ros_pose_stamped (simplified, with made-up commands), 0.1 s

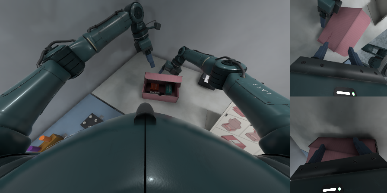R 605 -139 56, -10 44 -89, -14 -89 -42, 90. L 539 -30 246, -14 -35 -93, -95 -20 22, 64. Base. Head 0 56. Camera 100 0 569, 56 0 -83, 0 -100 0
right_pose: {position: {x: 0.6055, y: -0.1391, z: 0.0565}, orientation: {x: -0.971, y: 0.058, z: 0.065, w: 0.223}}
right_gripper: {position: 0.0898}
left_pose: {position: {x: 0.5389, y: -0.0295, z: 0.2463}, orientation: {x: 0.774, y: -0.603, z: 0.056, w: 0.185}}
left_gripper: {position: 0.0639}
base: {forward: 0.0000, left: 0.0000, turn_left: 0.000}
head: {pan: 0.000, tilt: 0.977}

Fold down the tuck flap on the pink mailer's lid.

right_pose: {position: {x: 0.6053, y: -0.1395, z: 0.0562}, orientation: {x: -0.971, y: 0.059, z: 0.065, w: 0.223}}
left_pose: {position: {x: 0.5332, y: -0.0633, z: 0.2372}, orientation: {x: 0.702, y: -0.707, z: 0.009, w: 0.086}}
base: {forward: 0.0000, left: -0.0001, turn_left: 0.000}
